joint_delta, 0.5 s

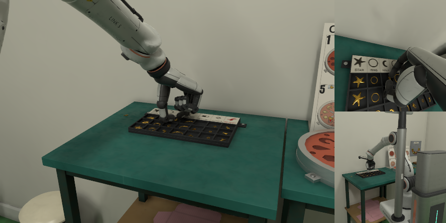R joints -12 19 99 -42 37 49, 721 104 864, 3 6 -100, 93 -36 0, 0, tips 25 50 155, 26 82 157, 9 63 93, -14 59 83, -31 58 75. Torso joints 374. Base. Camera 16 -345 1198, 78 53 -34, 56 -83 -2

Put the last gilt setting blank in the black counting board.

R500499501499500501507t500496500i499506500m500500504r500499507l500499506 B500500500
